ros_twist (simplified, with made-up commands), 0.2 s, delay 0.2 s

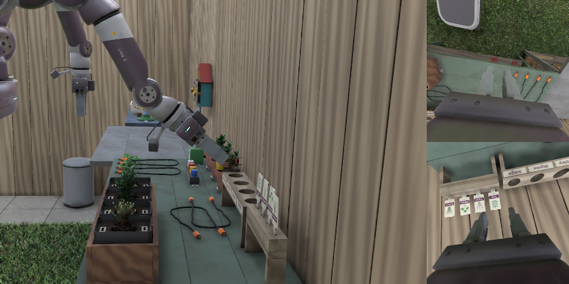R 677 -171 252, 77 2 -64, -2 100 1, 46. L 273 452 263, 0 1 -100, 0 100 1, 24. Base. Camera 510 -1255 495, 14 97 -19, 99 -13 4

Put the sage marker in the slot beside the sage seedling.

right_twist: {linear: {x: 0.092, y: -0.006, z: -0.037}, angular: {x: 0.00, y: -0.01, z: -0.02}}
right_gripper: {position: 0.046}
left_twist: {linear: {x: 0.000, y: 0.000, z: 0.000}, angular: {x: 0.00, y: 0.00, z: 0.00}}
left_gripper: {position: 0.024}
cmd_vel: {linear: {x: 0.000, y: 0.000}, angular: {z: 0.00}}
